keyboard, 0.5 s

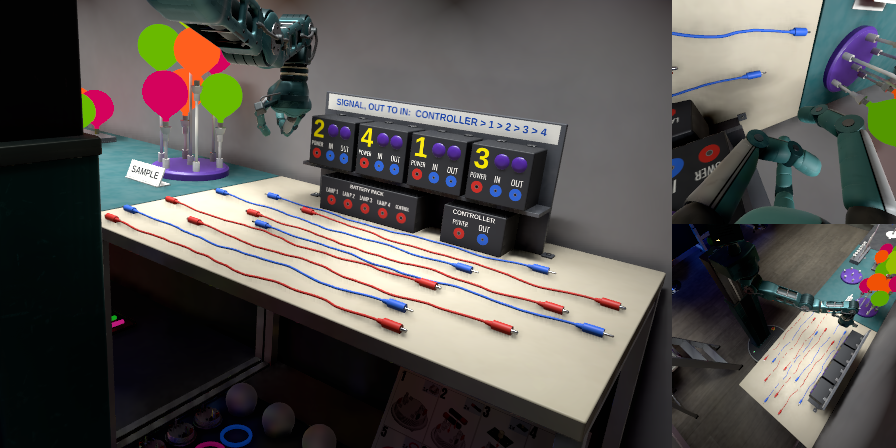R -116 210 1340, -23 82 52, -32 -57 75, 40, tips 0 30 106, 24 14 152, -24 14 152. Base. Camera 367, 2 29 96, 100 -8 0

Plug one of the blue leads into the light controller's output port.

> f49
